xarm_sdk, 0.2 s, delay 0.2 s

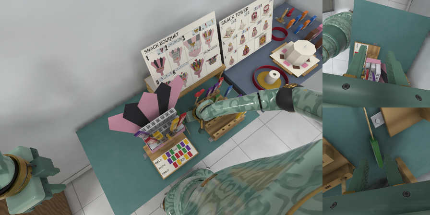R 422 -170 41, 38 16 -91, 18 95 24, 28. L 365 320 473, 0 -1 -100, 100 -1 0, 34. Base. Camera 190 105 905, 38 -21 -90, -58 -82 -5
right.set_servo_cartesian([421.8, -170.0, 40.7, 165.1, 19.3, 164.4])
right.set_gripper_position(216)
left.set_servo_cartesian([364.9, 320.1, 473.3, 179.9, 0.3, 89.2])
left.set_gripper_position(264)
base.move(0.0, 0.0, 0.0)

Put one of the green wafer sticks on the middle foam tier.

right.set_servo_cartesian([423.5, -169.4, 35.1, 165.4, 19.6, 164.4])
left.set_servo_cartesian([365.0, 320.0, 473.2, 179.9, 0.3, 89.2])
base.move(0.0, 0.1, 0.0)
